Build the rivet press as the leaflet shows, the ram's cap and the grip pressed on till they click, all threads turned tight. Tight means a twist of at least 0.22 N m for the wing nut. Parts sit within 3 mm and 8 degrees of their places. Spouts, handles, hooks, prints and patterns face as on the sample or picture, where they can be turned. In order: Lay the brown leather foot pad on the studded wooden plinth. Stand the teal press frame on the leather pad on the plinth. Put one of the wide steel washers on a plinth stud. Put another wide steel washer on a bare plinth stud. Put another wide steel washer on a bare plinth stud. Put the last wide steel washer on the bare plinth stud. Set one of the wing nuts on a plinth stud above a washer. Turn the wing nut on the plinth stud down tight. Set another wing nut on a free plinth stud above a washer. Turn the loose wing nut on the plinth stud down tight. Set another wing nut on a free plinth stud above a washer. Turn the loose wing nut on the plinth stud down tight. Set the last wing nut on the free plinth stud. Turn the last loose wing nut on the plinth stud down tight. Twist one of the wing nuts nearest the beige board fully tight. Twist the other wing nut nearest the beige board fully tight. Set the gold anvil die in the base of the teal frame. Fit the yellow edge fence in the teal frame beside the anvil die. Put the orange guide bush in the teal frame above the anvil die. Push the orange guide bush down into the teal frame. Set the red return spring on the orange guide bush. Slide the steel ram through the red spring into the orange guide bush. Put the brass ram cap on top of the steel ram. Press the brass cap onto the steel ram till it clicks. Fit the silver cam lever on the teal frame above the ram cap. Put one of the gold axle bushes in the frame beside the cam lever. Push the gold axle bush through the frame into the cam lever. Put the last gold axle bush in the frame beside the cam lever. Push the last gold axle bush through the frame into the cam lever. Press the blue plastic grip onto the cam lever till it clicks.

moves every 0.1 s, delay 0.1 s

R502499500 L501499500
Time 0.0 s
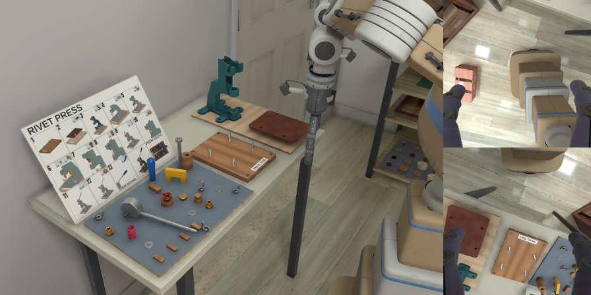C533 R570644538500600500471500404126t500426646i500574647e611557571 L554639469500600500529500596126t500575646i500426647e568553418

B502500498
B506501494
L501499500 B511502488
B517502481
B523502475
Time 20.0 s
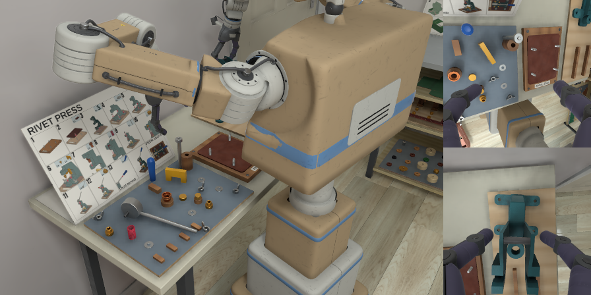C533 R502656625481597517568500573058t500462646i500537647e564575589 L468650515525591534555458572090t500554646i500447647e439573439

hold
R502499499
hold
Rt500505500i500495500
hold
Rt500505500i500495500
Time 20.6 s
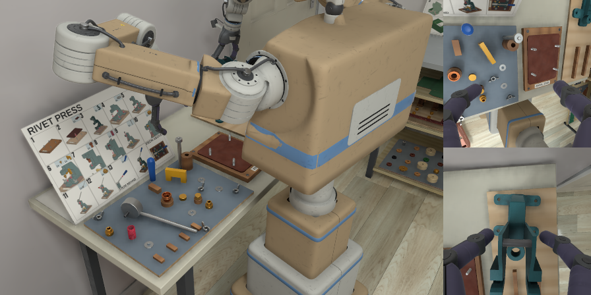C533 R502657625481597517568500573054t500464646i500535647e564576589 L468650515525591534555458572090t500554646i500447647e439573439

Rt500505500i500495500
Rt500505500i500494500
Rt500505500i500494500
Rt500505500i500494500
Rt500505500i500494500
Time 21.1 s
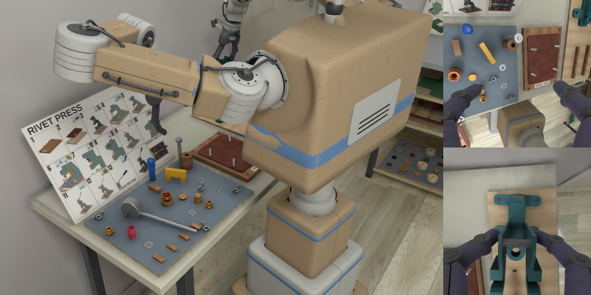C533 R502657625481597517568500573040t500471646i500528647e564576589 L468650515525591534555458572090t500554646i500447647e439573439

Rt500505500i500498500
Rt500506498i500489497
Rt500519493i500471488
Rt500529486i500456476
Rt500532484i500454473
Rt500532484i500454473
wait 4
R503497499
hold
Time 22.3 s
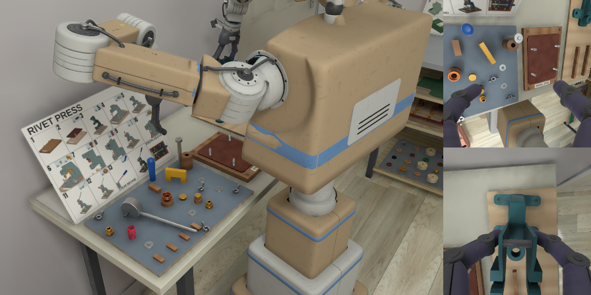C533 R502657625481597517568500573031t500476645i500524646e564576589 L468650515525591534555458572090t500554646i500447647e439573439

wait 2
Lt500501500i500498500
Lt500506501i500493501
Lt500513501i500486501
Lt500517500i500482500
Lt500511500i500486499
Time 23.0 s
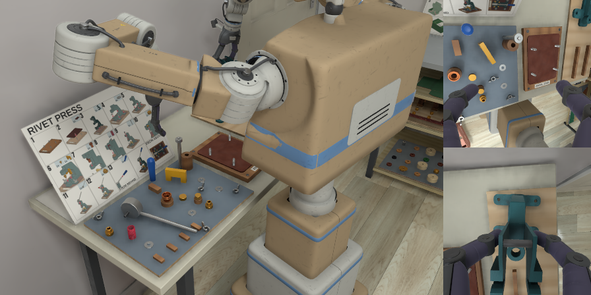C533 R502657625481597517568500573031t500476645i500524646e565575589 L468650515525591534555458572103t500560647i500440648e439573439

Lt500509499
Lt500504499
hold
hold
R502496499
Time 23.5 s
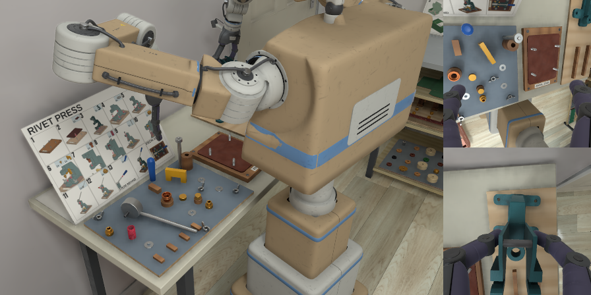C533 R502657625481597517568500573031t500476645i500524646e565575589 L468650515525591534555458572126t500574646i500426647e439573439

R502494499
R502491497
R503488495
R504486490500499500500
R504483483
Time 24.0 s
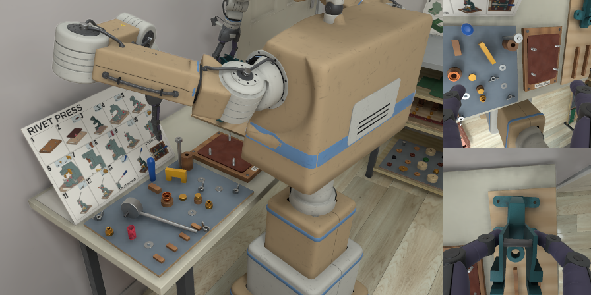C533 R502654623481597517568500574031t500476645i500524646e565574589 L468650515525591534555458572126t500575646i500426647e439573439

R504482474500498499500
R506482467499498499500
R507484457499497500500
R509486451499496501500
R510487445499494501500
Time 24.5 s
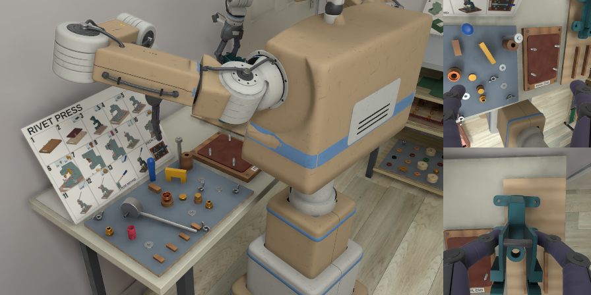C533 R504647607480597516564500576031t500476645i500524646e570566589 L468650515525591534555458572126t500575646i500426647e439573439

R511487441498494501500
R511488438499495501500
R511490439499496501500
R510493441499497500500
R509496445
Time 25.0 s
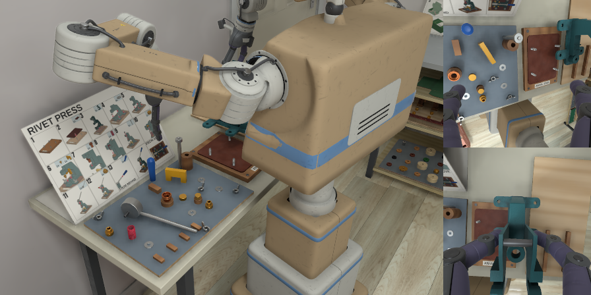C533 R508643579477596514558502582031t500476645i500524646e573559587 L468650515525591534555458572126t500575646i500426647e439573439

R508499451500500499500
R506502459500502499500
R504505469500502499500
R504506476500502499500e486498484
R504505485e491496486
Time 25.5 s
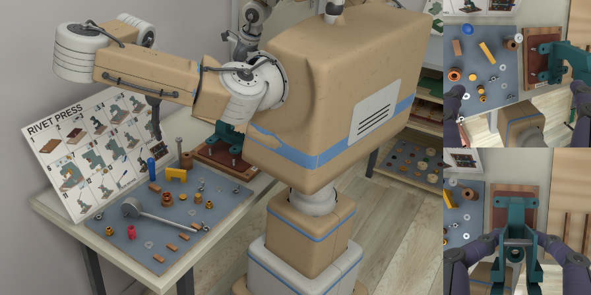C533 R511644554478597515559501581031t500476645i500524646e564557578 L468650515525591534555458572126t500575646i500426647e439573439

R503504492e496496491
R502502497e498499496
R502500499e498502499
Re499502500
R502498500
